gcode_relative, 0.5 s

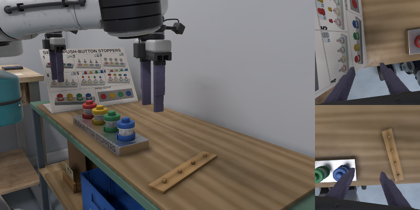R 390 -320 166, 0 0 -100, -29 -96 0, 69. L 384 280 166, 0 0 -100, -10 -99 0, 69. Base. Camera -78 -865 344, 65 72 -25, 75 -67 0

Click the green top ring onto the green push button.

M2
